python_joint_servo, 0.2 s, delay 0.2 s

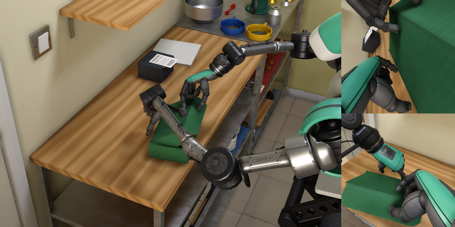R joints 71 46 -66 113 57 -60 68, 519 -24 970, -6 47 -88, 99 12 -1, 21, tips 15 22 124, 15 73 125, 6 43 71, -10 41 63, -21 39 57. L joints 68 20 -52 67 74 -67 -57, 633 41 897, 26 3 -96, -12 99 0, 52, tips 15 -1 125, 15 -92 126, 6 -43 74, -10 -40 66, -21 -39 59. Torso joints 249. Base. Camera 60 1159 1863, 33 -73 -59, -90 -43 2
right.servo_j([1.245, 0.800, -1.160, 1.966, 0.996, -1.040, 1.187])
right.gripper.move(0.021)
right.move_thumb(0.015, 0.022, 0.124)
right.move_index(0.015, 0.073, 0.125)
right.move_middle(0.006, 0.043, 0.071)
right.move_ring(-0.010, 0.041, 0.063)
right.move_little(-0.021, 0.039, 0.057)
left.servo_j([1.180, 0.353, -0.911, 1.165, 1.294, -1.165, -0.994])
left.gripper.move(0.052)
left.move_thumb(0.015, -0.001, 0.125)
left.move_index(0.015, -0.092, 0.126)
left.move_middle(0.006, -0.043, 0.074)
left.move_ring(-0.010, -0.040, 0.066)
left.move_little(-0.021, -0.039, 0.059)
torso.move(0.249)
base.move(0.000, 0.000, 0.000)

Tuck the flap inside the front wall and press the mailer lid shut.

right.servo_j([1.244, 0.800, -1.160, 1.963, 0.996, -1.037, 1.185])
right.move_thumb(0.015, 0.020, 0.125)
right.move_index(0.014, 0.073, 0.126)
right.move_middle(0.006, 0.043, 0.074)
right.move_ring(-0.010, 0.041, 0.066)
right.move_little(-0.021, 0.039, 0.059)
left.servo_j([1.165, 0.379, -0.943, 1.216, 1.298, -1.137, -0.959])
left.move_index(0.015, -0.093, 0.126)
left.move_middle(0.006, -0.043, 0.073)
left.move_ring(-0.010, -0.041, 0.066)
left.move_little(-0.021, -0.039, 0.060)
